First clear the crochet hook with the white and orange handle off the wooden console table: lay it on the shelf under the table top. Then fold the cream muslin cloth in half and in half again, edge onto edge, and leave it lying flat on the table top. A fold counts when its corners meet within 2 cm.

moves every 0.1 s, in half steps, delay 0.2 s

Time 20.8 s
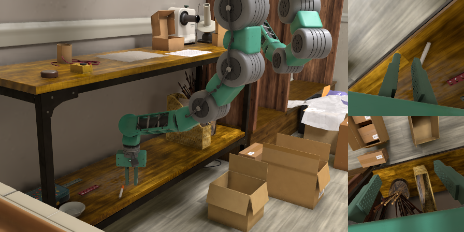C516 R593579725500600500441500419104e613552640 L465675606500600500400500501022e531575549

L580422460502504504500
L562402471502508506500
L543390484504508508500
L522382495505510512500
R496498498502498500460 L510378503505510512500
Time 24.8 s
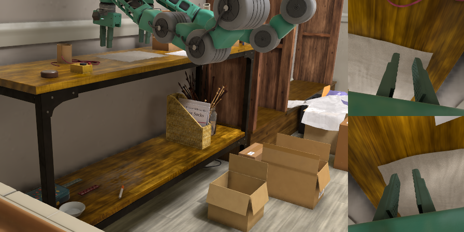C516 R468548700493600505580508441025e553519660 L433548653494600505420492560025e498519586

hold
R488506509498500498500 L488506509
R473516519496500496500 L475516521498500498500
R460524530496500494500 L464524534496500496500
R452524537496500494500 L456524542
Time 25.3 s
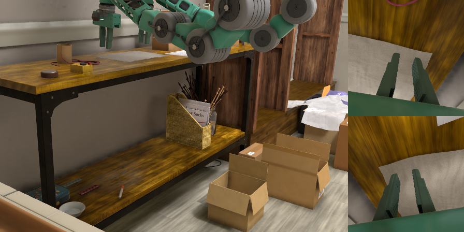C516 R468549700493600505580509440025e553519660 L433549653493600506420491560025e498519586

R454528533496498496500 L458526540498498498500
R465534524496498496500 L468534532498498498500
R479536515 L481536521
R488534507 L491534511
R498526502 L498526502500500498500
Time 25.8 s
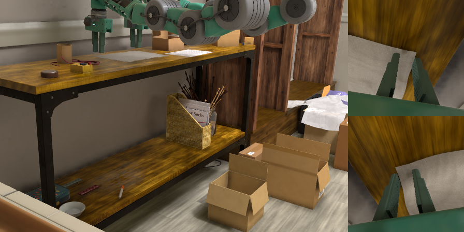C516 R458555708498600501581502441025e544507666 L424555662496600502420495559025e491509593

R506516496500500500500 L506514496500500496500
R510508493498500498500 L510510491498500494500
R513508489 L513512489496500496500
L512512491496500496500
R510508493500500498500 L510510493
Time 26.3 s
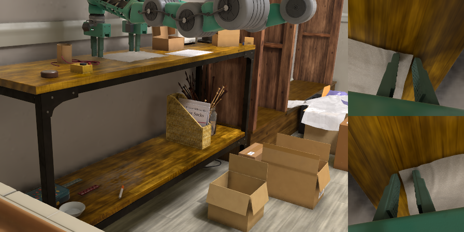C516 R457560708499600501581501441025e543508666 L423560663498600502419498559025e490507594

hold
hold
hold
R504512496500500500487 L504514496500500500487
R504516496500500500476 L504518498500500500475
